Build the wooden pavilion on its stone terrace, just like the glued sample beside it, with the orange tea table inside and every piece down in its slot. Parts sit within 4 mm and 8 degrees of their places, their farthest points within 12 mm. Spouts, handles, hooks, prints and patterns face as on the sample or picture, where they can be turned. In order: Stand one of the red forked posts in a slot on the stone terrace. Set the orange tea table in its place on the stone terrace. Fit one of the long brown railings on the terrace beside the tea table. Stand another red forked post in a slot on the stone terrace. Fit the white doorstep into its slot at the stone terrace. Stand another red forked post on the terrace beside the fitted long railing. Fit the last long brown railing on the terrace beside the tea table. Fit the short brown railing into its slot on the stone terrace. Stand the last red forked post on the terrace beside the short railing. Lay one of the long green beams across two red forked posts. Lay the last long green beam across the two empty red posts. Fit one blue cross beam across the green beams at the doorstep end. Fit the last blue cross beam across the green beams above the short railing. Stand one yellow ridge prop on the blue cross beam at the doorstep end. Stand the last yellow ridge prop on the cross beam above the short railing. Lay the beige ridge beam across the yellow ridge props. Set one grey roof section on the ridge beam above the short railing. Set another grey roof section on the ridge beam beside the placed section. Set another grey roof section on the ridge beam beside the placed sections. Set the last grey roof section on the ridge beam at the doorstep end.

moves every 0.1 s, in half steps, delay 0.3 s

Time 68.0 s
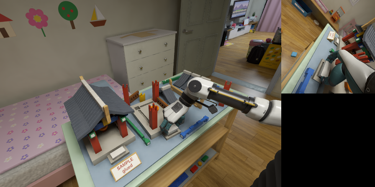C533 R528622362491598515412500452054t515511624i524581626m506580625r490543556l478542551e607569313

R501506496
hold
R501500496495500497500
R498500500486500493500
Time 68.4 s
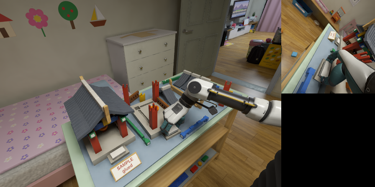C533 R528624361491598515413500451054t515511624i524581626m506580625r490543556l478542551e608569313

R495504505481500488500
R495508505481500488500
R497506503488500493500
R498500500495500497500
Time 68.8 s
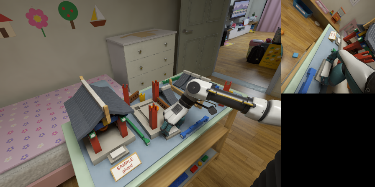C533 R528625361493599511413499452054t515511624i523581626m506580625r490543556l478542551e607569315

hold
hold
Rt501513499i500494500m499494499
Rt500501500i500499500m500499500
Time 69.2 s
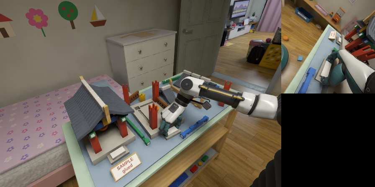C533 R527626362499600502412500452054t515511624i524581626m506580625r490543556l478542551e603567320

Rt500498500i500502500m500502500
Rt500496500i500504500m500504500
Rt500493500i500508500m500509500r500499502l500499501
Rt500493500r500498504l500498504
Rt500497500i500507500m500505500r501496505l501497504
Ri500502500r500498506l501499505
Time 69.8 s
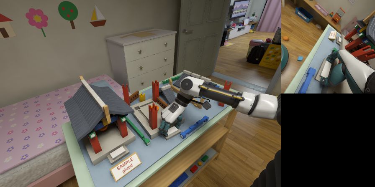C533 R527626362499600502413500452059t515509624i524583626m506583626r490543556l478542551e603567320

R500488500r500499503
R502472500r500500502l500500502
R508456506500498500500t500510500i500491500m500489500r500500504l500499503
R519450518502494501500t500511500i500490500m500488500
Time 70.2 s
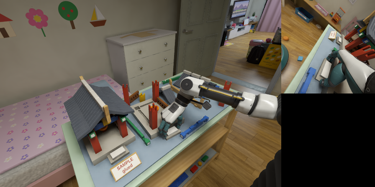C533 R527627362499600502412500452072t515503625i524590626m506590626r490540561l478539555e603567320

R533446533505488503500t500511500i500490500m500488500
R549440546505482503500t500503500i500496500
R557436556505480503500t500502500i500495500m500497500
R561432563505478503500t500503500i500496500
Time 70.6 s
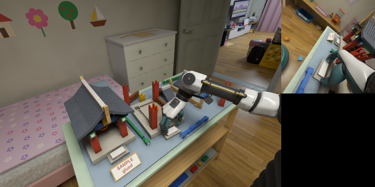C533 R529620364498600502413500450057t515511625i524583626m506582626r490540565l478539559e605567322

R563434562505478505500
R563434562505478505500i500498499m500498499
R564434564505476505500t500508499i499495499m500495499r500501498l501501499
R564432564505476505500t500501500i500500499m500499500r500501500l501500500
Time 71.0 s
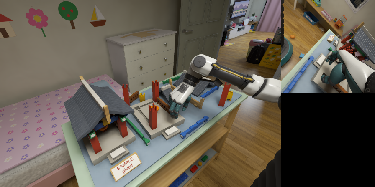C533 R540607375495600506421500439046t515515625i524577626m506576626r490540566l478539559e615564334

R563436562505478505500i500501500m500501500
R561438563506478507500r500500501l500500501
R556446558503480505500
R550454549503482505500
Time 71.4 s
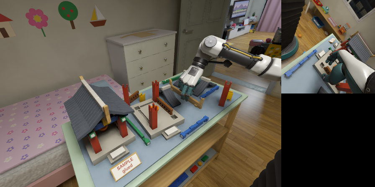C533 R553595388490599509432500427037t515521624i523573625m506573625r490541565l479539559e628555350

R540468537503486503500
R530482528502490501500
R519490520500494502500
hold
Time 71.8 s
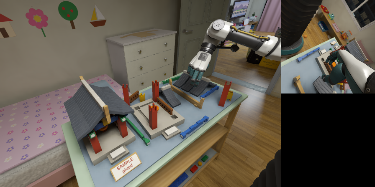C533 R564584400485598510443500418042t515518625i524575625m506575625r490541566l479539560e637543361

hold
R499498496
hold
hold
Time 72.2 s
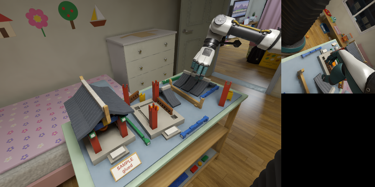C533 R569582405483598510447499415042t515518625i524575625m506575625r490541566l479539560e639539363

hold
R501498498
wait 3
B500501496
B501506484
B503514465
B506521449
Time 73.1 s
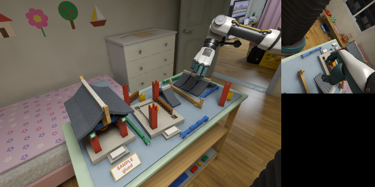C533 R569582405483598510447499415042t515518625i524575625m506575625r490541566l479539560e639539363

B507525439
R496496493 B506525438
B505522443
B504516457
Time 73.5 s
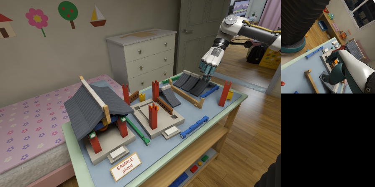C533 R580582403484598512438499421042t515518625i524575625m506575625r490541566l479539560e644539356

R503500505500500500500 B503509476
hold
hold
hold
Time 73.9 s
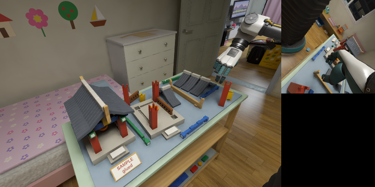C533 R594582398486598514427500431042t515518625i524575625m506575625r490541566l479539560e651539341

hold
hold
hold
hold
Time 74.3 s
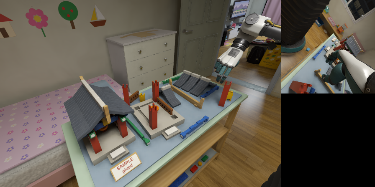C533 R595582399486598514427499431042t515518625i524575625m506575625r490541566l479539560e651539341

hold
hold
hold
R514500507502496501500
